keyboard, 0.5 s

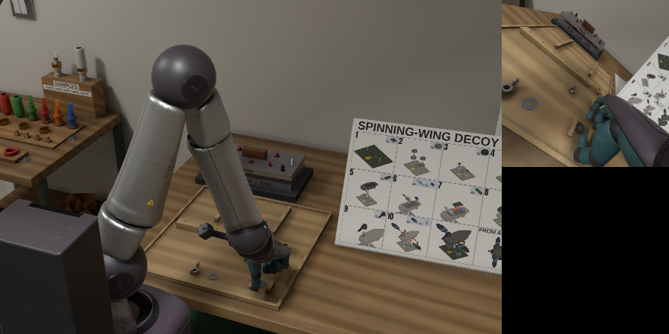R 13 921 1125, 0 100 2, 35 -2 93, 17, tips 17 24 107, 17 70 108, 6 43 74, -10 40 66, -22 39 60. Base. Camera 943, -1 49 87, 100 1 0

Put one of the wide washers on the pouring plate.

> a1 f12 w3 e2
